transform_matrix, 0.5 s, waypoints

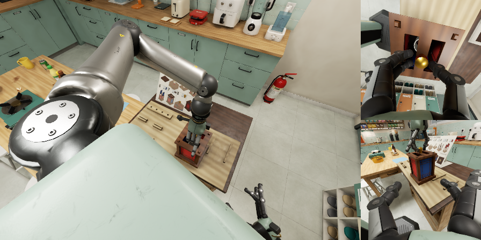R 303 -86 215, 31 94 -14, 95 -31 0, 85, tips 0 -52 145, 23 100 131, 0 50 147, -23 100 131. L 405 214 229, 0 0 -100, 95 31 0, 33, tips 0 26 145, 23 -25 147, 0 -24 146, -23 -103 129. Base. Head 42 55. Camera 107 47 854, 42 38 -82, 67 -74 0
right matrix: 0.041 0.951 0.306 0.303 0.133 -0.309 0.942 -0.086 0.990 0.003 -0.139 0.215; gripper: 0.085; thumb: 0.000 -0.052 0.145; index: 0.023 0.100 0.131; middle: 0.000 0.050 0.147; ring: -0.023 0.100 0.131
left matrix: -0.311 0.950 -0.002 0.405 0.950 0.311 0.000 0.214 0.000 -0.002 -1.000 0.229; gripper: 0.033; thumb: 0.000 0.026 0.145; index: 0.023 -0.025 0.147; middle: 0.000 -0.024 0.146; ring: -0.023 -0.103 0.129
base: 0.000 0.000 0.000
head: 0.732 0.969

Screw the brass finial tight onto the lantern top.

right matrix: 0.040 0.951 0.306 0.303 0.133 -0.309 0.942 -0.086 0.990 0.003 -0.139 0.215; thumb: 0.000 -0.053 0.145; index: 0.023 0.103 0.129; ring: -0.023 0.103 0.129
left matrix: -0.990 0.138 -0.001 0.411 0.138 0.990 -0.001 0.218 0.001 -0.001 -1.000 0.229
head: 0.730 0.969
